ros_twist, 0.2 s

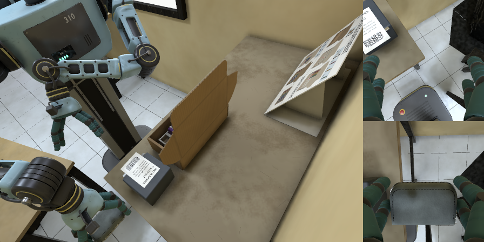R 556 -291 126, 24 0 -97, 1 -100 0, 84, tips 19 -52 132, 19 48 133, -19 54 132, -19 -55 133. L 294 -192 174, 48 -31 -82, -54 -84 0, 112, tips 19 66 131, 19 -66 131, -19 -66 132, -19 66 131. Base. Camera 839 -195 659, -50 39 -78, 75 65 -16

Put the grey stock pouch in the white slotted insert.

right_twist: {linear: {x: 0.000, y: 0.000, z: 0.000}, angular: {x: 0.00, y: 0.00, z: 0.00}}
right_gripper: {position: 0.084}
right_thumb: {thumb_x: 0.000, thumb_y: 0.000, thumb_z: 0.000}
right_index: {index_x: 0.000, index_y: 0.000, index_z: 0.000}
right_middle: {middle_x: 0.000, middle_y: 0.000, middle_z: 0.000}
right_ring: {ring_x: 0.000, ring_y: 0.000, ring_z: 0.000}
left_twist: {linear: {x: -0.002, y: 0.004, z: 0.002}, angular: {x: 0.00, y: 0.00, z: 0.00}}
left_gripper: {position: 0.112}
left_thumb: {thumb_x: 0.000, thumb_y: 0.000, thumb_z: 0.000}
left_index: {index_x: 0.000, index_y: 0.000, index_z: 0.000}
left_middle: {middle_x: 0.000, middle_y: 0.000, middle_z: 0.000}
left_ring: {ring_x: 0.000, ring_y: 0.000, ring_z: 0.000}
cmd_vel: {linear: {x: 0.000, y: 0.000}, angular: {z: 0.00}}
